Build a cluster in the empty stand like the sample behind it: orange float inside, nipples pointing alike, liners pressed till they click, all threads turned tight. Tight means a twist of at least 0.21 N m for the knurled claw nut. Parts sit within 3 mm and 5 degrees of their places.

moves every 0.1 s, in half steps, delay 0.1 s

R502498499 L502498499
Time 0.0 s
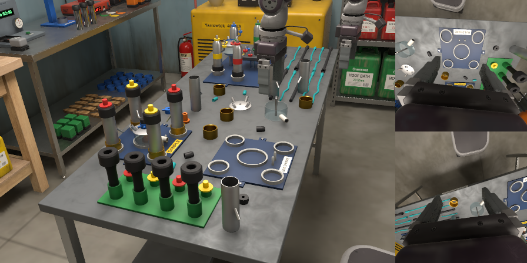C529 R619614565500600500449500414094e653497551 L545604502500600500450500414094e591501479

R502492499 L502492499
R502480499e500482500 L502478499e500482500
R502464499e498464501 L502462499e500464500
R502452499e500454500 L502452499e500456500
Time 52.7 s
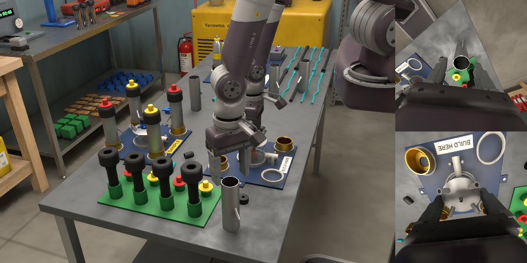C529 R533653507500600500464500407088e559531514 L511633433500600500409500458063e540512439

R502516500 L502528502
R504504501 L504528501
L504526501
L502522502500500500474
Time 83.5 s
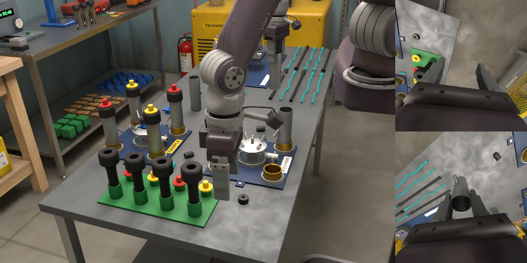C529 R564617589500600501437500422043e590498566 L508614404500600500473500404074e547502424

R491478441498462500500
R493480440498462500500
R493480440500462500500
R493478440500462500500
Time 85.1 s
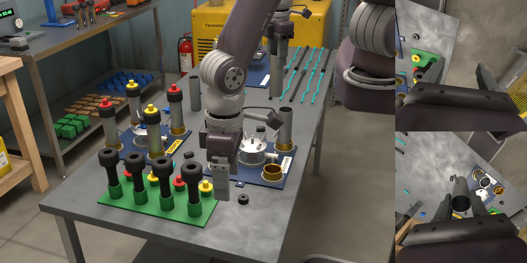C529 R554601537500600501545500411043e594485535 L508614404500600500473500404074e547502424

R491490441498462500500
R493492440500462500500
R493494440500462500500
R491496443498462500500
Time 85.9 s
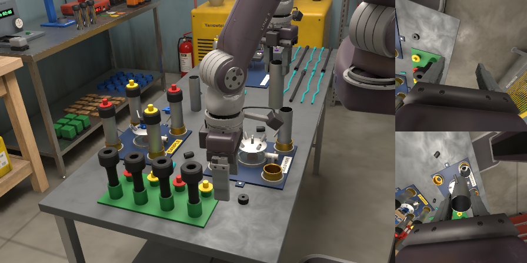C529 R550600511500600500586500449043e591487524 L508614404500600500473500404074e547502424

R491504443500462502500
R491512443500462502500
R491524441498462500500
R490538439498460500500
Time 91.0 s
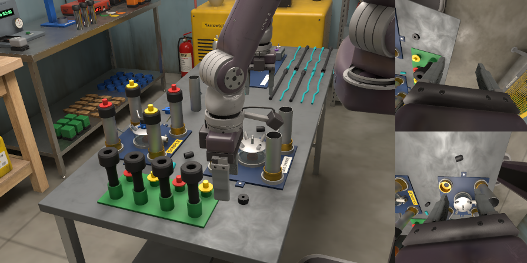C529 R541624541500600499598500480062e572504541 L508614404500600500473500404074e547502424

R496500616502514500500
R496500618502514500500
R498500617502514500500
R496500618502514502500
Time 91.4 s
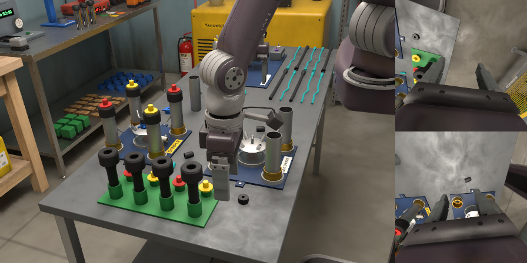C529 R540624566500600499595500470062e573506556 L508614404500600500473500404074e547502424

R496500618502514502503
R496500616502514500500
R498502607502514500500
R498512582502510502500
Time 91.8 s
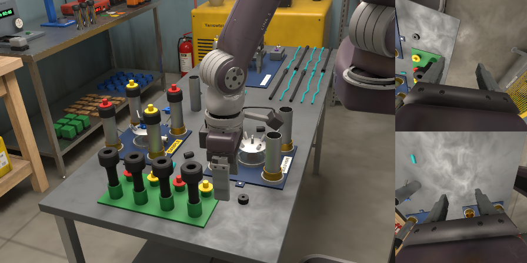C529 R538625590500600499592500460065e574511569 L508614404500600500473500404074e547502424

R499520551502506502500
R501516524
hold
R502498502502500500500
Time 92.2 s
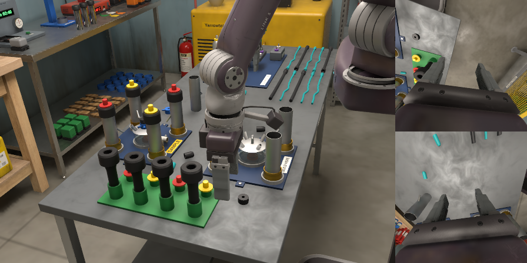C529 R538628599499600499590500456065e574515573 L508614404500600500473500404074e547502424

R502498500
hold
B501500500
B507502500
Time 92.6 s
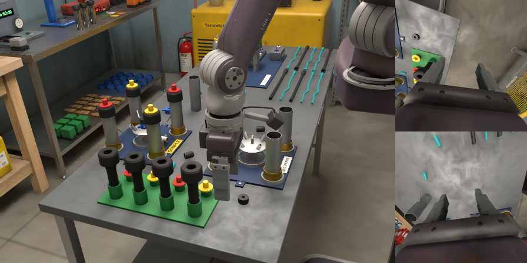C529 R538628599500600500590500456065e573515573 L508614404500600500473500404074e547502424

B518505500
B531508499
B543511499
B551513499
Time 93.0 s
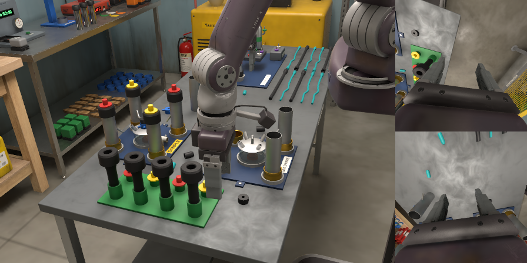C529 R530627601499600500590501456065e561515575 L499613405499600500473500404074e534502426

B556514499
B557514499
B554514499
B549512499
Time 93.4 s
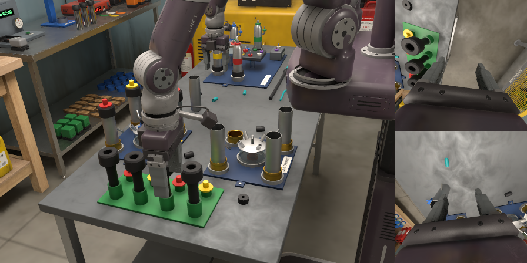C529 R504628605500600500590500456065e537515579 L473614409500600500473500404074e509502430

B540510499
B528507499
B515504499
hold
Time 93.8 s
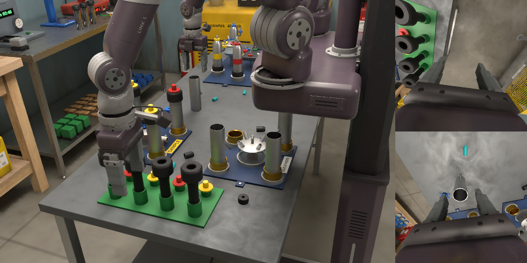C529 R488628607500600500590500456065e524515581 L456614412501600500472500404074e496502432

hold
hold
hold
hold
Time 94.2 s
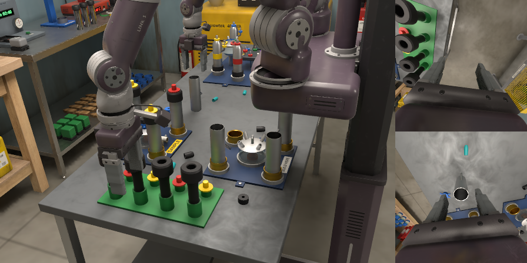C529 R490627607499600500590501456065e524515581 L458613412500600500473500404074e496502432

hold
hold
hold
R503498497500506500500
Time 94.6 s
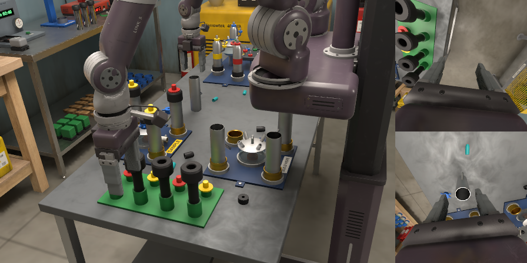C529 R489628607500600500590500456065e524515581 L457614412500600500472500404074e496502432

R501498496500512500500
R500498492500516500500
R500498490500520500500
R502498491500516500500
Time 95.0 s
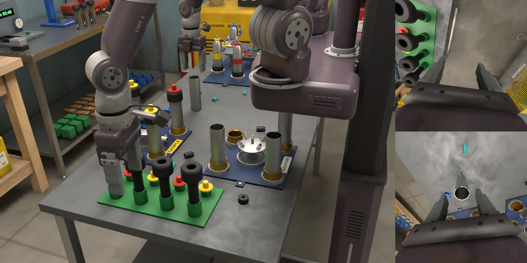C529 R489628606500600500585500447065e524515580 L457614412500600500473500404074e496502432

R503498495500510500500
hold
R502498500500502500500
hold
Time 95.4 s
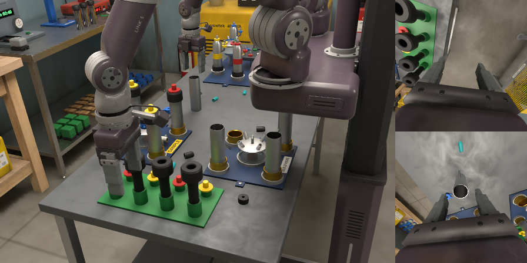C529 R489628605500600500581500442065e524515579 L457614412500600500473500404074e496502432

hold
R502518500
R500536500
R500540502
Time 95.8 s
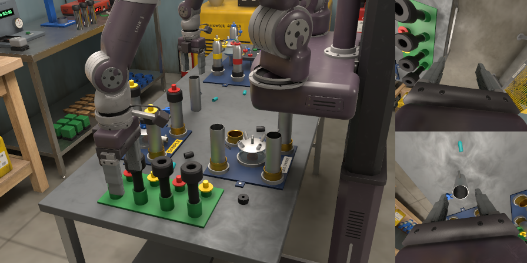C529 R489632605500600500581500442065e522518580 L457614412500600500473500404074e496502432

R500534502
R502532500
R502528500500500502500
R502526500
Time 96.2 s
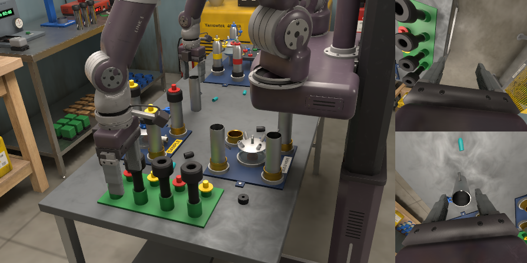C529 R488639605500600500581500442065e521523582 L457614412500600500473500404074e496502432

R502522500500500500473
R502514500
R502506501
R502504501500500502500
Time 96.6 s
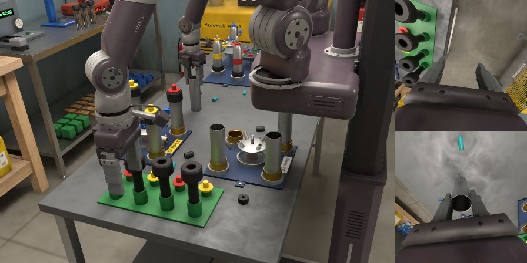C529 R488642605500600500581500442043e520526582 L457614412500600500473500404074e496502432

hold
R502504501500500500493 L500498502
R502504501500500500504
R502500501
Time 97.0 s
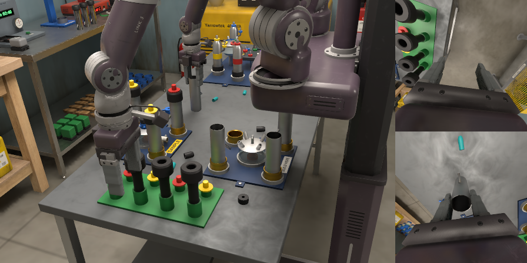C529 R488642605500600500581500442043e520526582 L457614412500600500473500404074e496502432

R502480500
R503454497500502500500
R509434488500508502500
R517432475500514500500
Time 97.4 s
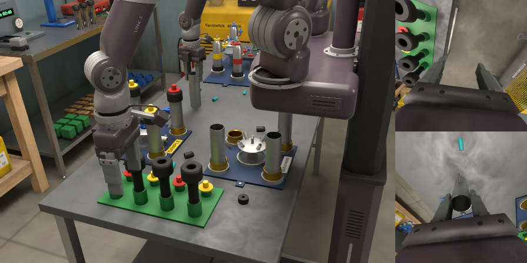C529 R489634604500600500580500440043e522519580 L457614412500600500472500404074e496502432

R519448467500524500500
R518472463500534500500
R519488460498538499500
R521492458498538499500
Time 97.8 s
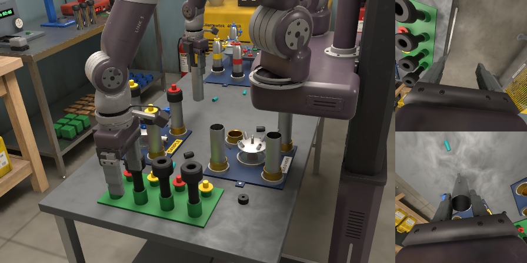C529 R492627596500600500564500423043e525511575 L457614412500600500473500404074e496502432

R525492457500538500500
R524492455500538500500
R524492453500538500500
R524492455498536500500
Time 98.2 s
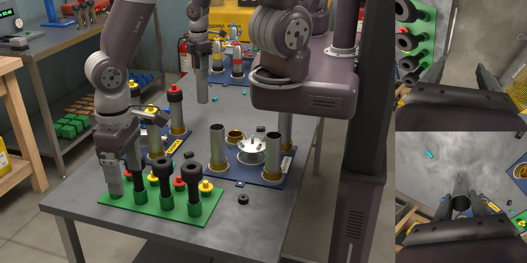C529 R497626586500600501540501408043e526507569 L457614412500600500473500404074e496502432

R522492456498536500500
R523494458500538500500
R525494457500538500500
R524492455498538500500
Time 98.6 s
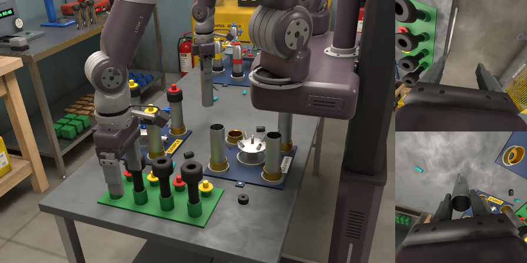C529 R502625577499600501512501401043e528503564 L457614412500600500473500404074e496502432

R524492455498536499500
R522492456500536498500
R524494455500538500500
R522494456498538500500
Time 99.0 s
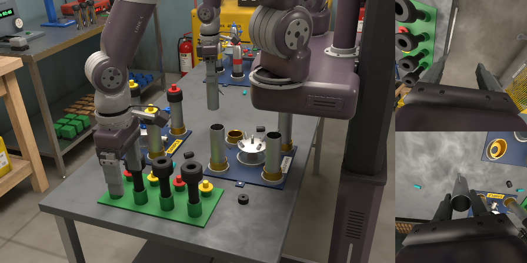C529 R506624567500600501484501401043e530500558 L457614412500600500473500404074e496502432

R525492457498538500500
R525492457500538500500
R524492455500538500500
R522494456498538500500
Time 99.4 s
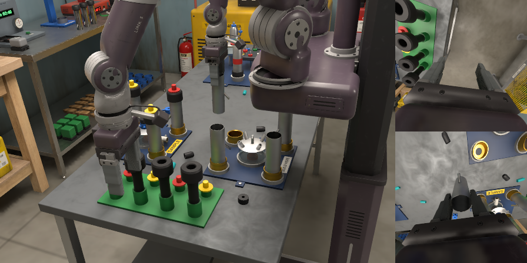C529 R511623557500600501457501410043e532498552 L457614412500600500473500404074e496502432

R524494455498538500500
R524492455500538500500
R523492458500538500500
R523492458498538500500
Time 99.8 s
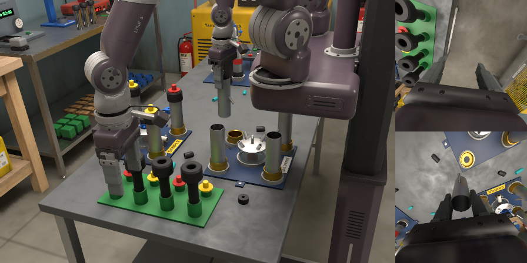C529 R515622547500600501433500425043e534496545 L457614412500600500473500404074e496502432

R524492455498538500500
R524492455498538500500
R525494457500538498500
R521496460500536500500
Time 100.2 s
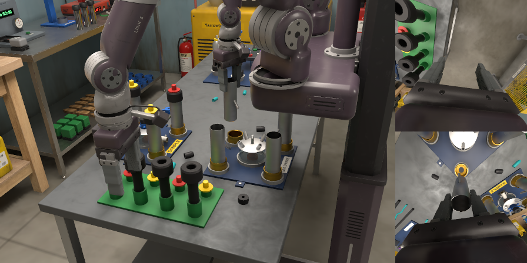C529 R520621538500600500415500447043e536495539 L457614412500600500473500404074e496502432

R515506470498526500500
R510516481498516500500e495516487 Le500498500
R506512492e496514491
Re499504496
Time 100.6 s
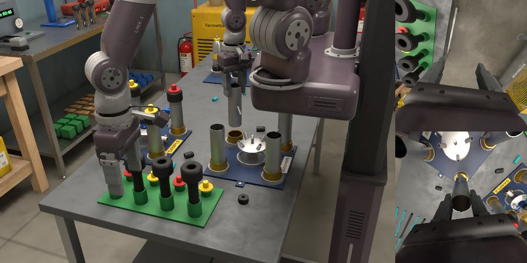C529 R522623533500600500409500459043e536497535 L457614412500600500473500404074e496502432

hold
hold
R502500501
R500514502
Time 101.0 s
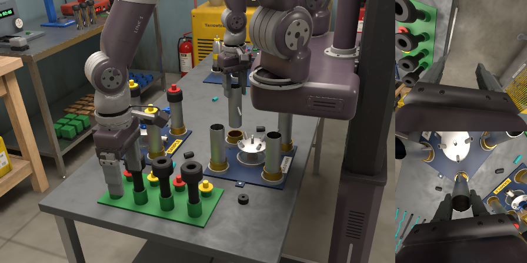C529 R522623533500600500409500459043e536497535 L457614412500600500473500404074e496502432

R499528504
R501532504
R500528502
R502524501
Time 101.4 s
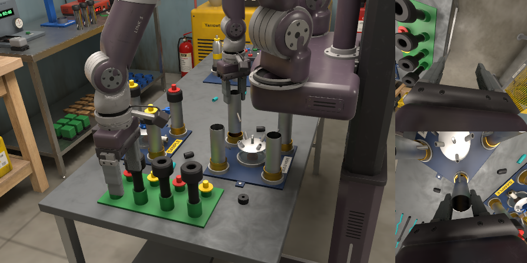C529 R521630533500600500409500459043e530503535 L457614412500600500473500404074e496502432

R502518501
R502508501
hold
hold
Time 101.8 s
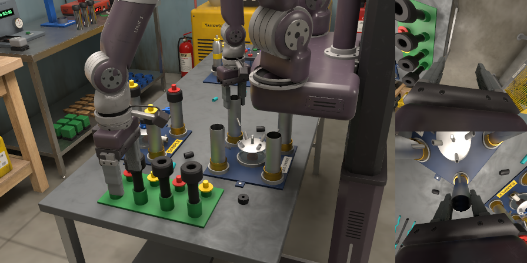C529 R521633533500600500409500459043e528505534 L457614412500600500473500404074e496502432

R502510501
R502520501e472522494 Le500502500
R502522501
R502520501500500500515
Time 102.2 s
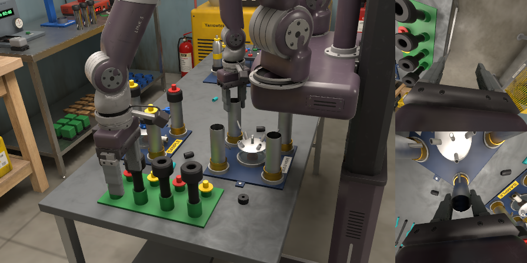C529 R521637533500600500409500459043e524509534 L457614412500600500473500404074e496502432

R502512501
hold
R504500501
hold
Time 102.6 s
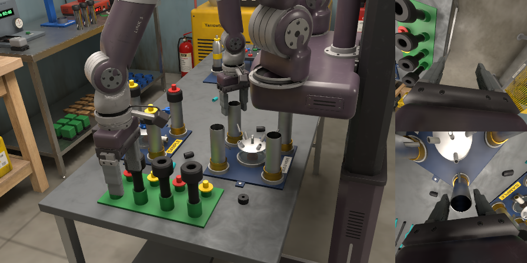C529 R522638534500600500409500459058e523511534 L457614412500600500473500404074e496502432

hold
R500498500
hold
hold
hold
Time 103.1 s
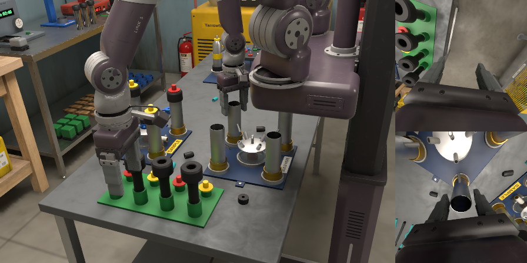C529 R521638533500600500409500459058e523511533 L457614412500600500473500404074e496502432

R504474501
R501448504500498500500
R486436520500496500500
R470444540500492500500
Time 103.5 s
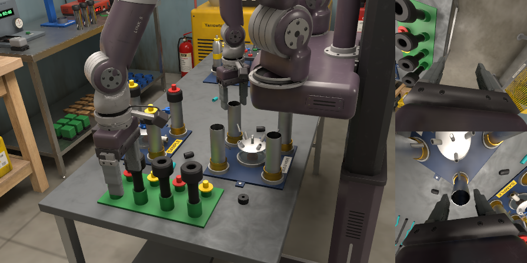C529 R520630535499600500409500458058e528502536 L457614412500600500473500404074e496502432

R451478561500488500500
R434514575500486498497
R427530583500484498500
R428534585502484501500
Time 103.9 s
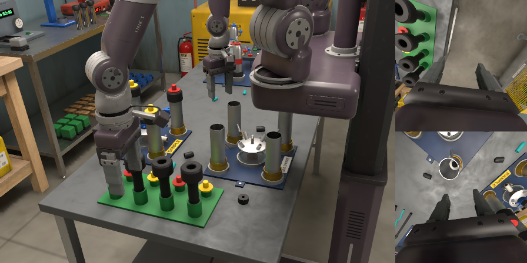C529 R507630549501600499414500449055e524504548 L457614412500600500473500404074e496502432

R430534586502484501500
R431534584502484501500
R430534584502484501500
R429534583502484501497
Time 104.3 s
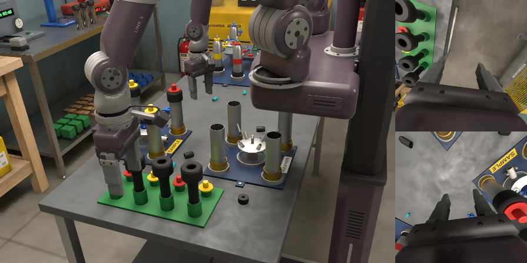C529 R492638567501600500421500439055e516515559 L457614412500600500473500404074e496502432

R429534583500484502500
R430534584500484502500
R430534584502484501500
R429534583502484501500
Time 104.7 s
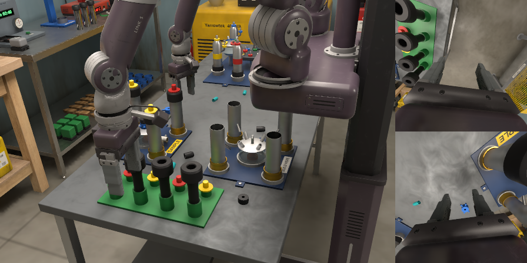C529 R476645584501600500428500430052e511528569 L457614412500600500473500404074e496502432

R429534581500484502500
R432536578500486502500
R452536559502490501500
R473534535502492501500
